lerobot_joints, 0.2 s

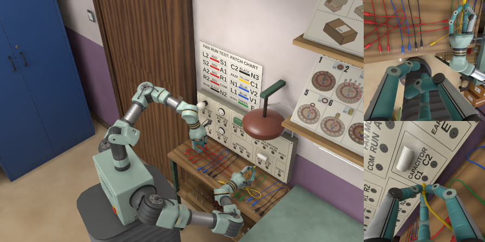R joints 61 27 -98 88 -21 -69 -46, 690 -79 91, 98 21 0, 0 0 -100, 6, tips 0 -12 145, 9 5 146, -9 5 146. L joints 112 33 -103 110 -103 82 -2, 494 89 229, 17 -20 -96, 58 -77 26, 28, tips 0 -29 102, 16 -10 147, -17 -9 146. Torso joints 346. Base. Camera -242 -1092 1551, 36 69 -63, 86 -51 -7
{"right_j1.pos": 61.2, "right_j2.pos": 26.9, "right_j3.pos": -98.1, "right_j4.pos": 88.2, "right_j5.pos": -21.4, "right_j6.pos": -69.0, "right_j7.pos": -46.5, "right_grip.pos": 4, "right_thumb_x.pos": 0.0, "right_thumb_y.pos": -12.4, "right_thumb_z.pos": 145.4, "right_index_x.pos": 8.7, "right_index_y.pos": 5.1, "right_index_z.pos": 145.9, "right_middle_x.pos": -8.7, "right_middle_y.pos": 4.5, "right_middle_z.pos": 146.2, "left_j1.pos": 112.0, "left_j2.pos": 33.3, "left_j3.pos": -103.4, "left_j4.pos": 109.7, "left_j5.pos": -103.1, "left_j6.pos": 81.9, "left_j7.pos": -1.9, "left_grip.pos": 20, "left_thumb_x.pos": 0.0, "left_thumb_y.pos": -28.6, "left_thumb_z.pos": 102.3, "left_index_x.pos": 16.5, "left_index_y.pos": -9.6, "left_index_z.pos": 146.5, "left_middle_x.pos": -16.7, "left_middle_y.pos": -9.0, "left_middle_z.pos": 146.1, "t1.pos": 346.1, "forward.pos": 0.0, "left.pos": 0.0, "turn_left.pos": 0.0}

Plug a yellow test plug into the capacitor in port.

{"right_j1.pos": 61.3, "right_j2.pos": 26.2, "right_j3.pos": -98.1, "right_j4.pos": 86.9, "right_j5.pos": -21.5, "right_j6.pos": -68.4, "right_j7.pos": -46.2, "right_grip.pos": 12, "right_thumb_x.pos": 0.0, "right_thumb_y.pos": 8.9, "right_thumb_z.pos": 132.7, "right_index_x.pos": -16.3, "right_index_y.pos": -10.7, "right_index_z.pos": 125.1, "right_middle_x.pos": 17.4, "right_middle_y.pos": -11.2, "right_middle_z.pos": 125.2, "left_j1.pos": 112.2, "left_j2.pos": 34.0, "left_j3.pos": -103.4, "left_j4.pos": 110.2, "left_j5.pos": -102.9, "left_j6.pos": 82.4, "left_j7.pos": -0.8, "left_grip.pos": 20, "left_thumb_x.pos": 0.0, "left_thumb_y.pos": -28.5, "left_thumb_z.pos": 101.8, "left_index_x.pos": 16.3, "left_index_y.pos": -9.6, "left_index_z.pos": 146.5, "left_middle_x.pos": -16.6, "left_middle_y.pos": -9.1, "left_middle_z.pos": 146.2, "t1.pos": 346.1, "forward.pos": 0.0, "left.pos": -0.1, "turn_left.pos": 0.0}
